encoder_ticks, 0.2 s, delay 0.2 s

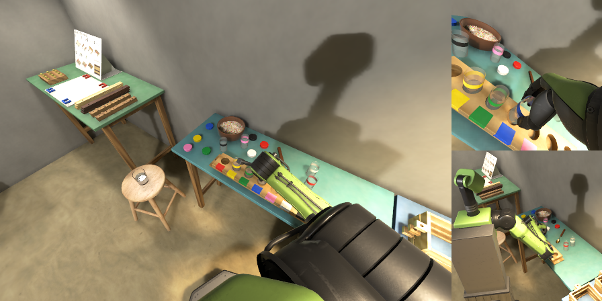R joints -9 36 123 -100 72, 386 -380 89, 0 -1 -100, 48 -88 1, 32, tips 15 20 124, 24 67 125, 6 67 126, -10 43 56. Torso joints 749. Base. Head -30 49. Camera 117 -39 702, 57 -33 -75, -50 -87 0
1948,2459,3452,915,2864,32,15,20,124,24,67,125,6,67,126,-10,43,56,749,0,0,2048,1706,2605

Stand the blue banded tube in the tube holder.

1909,2456,3419,1022,2825,17,16,40,120,23,58,123,6,57,122,-10,42,56,749,0,0,2048,1707,2605
